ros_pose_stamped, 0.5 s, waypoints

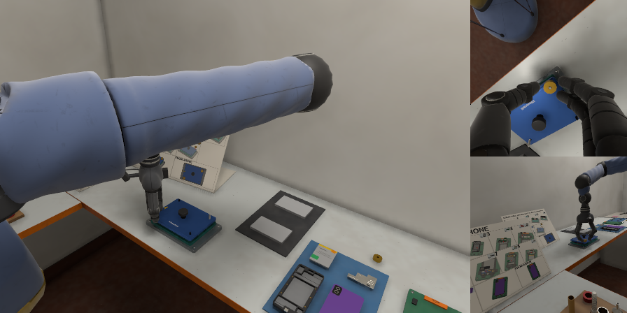R 576 -76 64, 0 0 -100, 79 61 0, 32, tips 0 -28 176, 15 27 178, -15 27 178. Base. Camera -61 -608 695, 82 34 -47, 40 -91 4
pose: {position: {x: 0.5764, y: -0.0760, z: 0.0645}, orientation: {x: 0.441, y: 0.898, z: -0.001, w: 0.001}}
gripper: {position: 0.0317}
thumb: {thumb_x: 0.0000, thumb_y: -0.0276, thumb_z: 0.1764}
index: {index_x: 0.0152, index_y: 0.0266, index_z: 0.1776}
middle: {middle_x: -0.0152, middle_y: 0.0266, middle_z: 0.1780}
base: {forward: 0.0000, left: 0.0000, turn_left: 0.000}

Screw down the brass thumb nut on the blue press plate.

pose: {position: {x: 0.5775, y: -0.0757, z: 0.0688}, orientation: {x: -0.026, y: 1.000, z: -0.002, w: -0.001}}
gripper: {position: 0.0326}
thumb: {thumb_x: 0.0000, thumb_y: -0.0274, thumb_z: 0.1763}
index: {index_x: 0.0152, index_y: 0.0267, index_z: 0.1775}
middle: {middle_x: -0.0152, middle_y: 0.0269, middle_z: 0.1780}
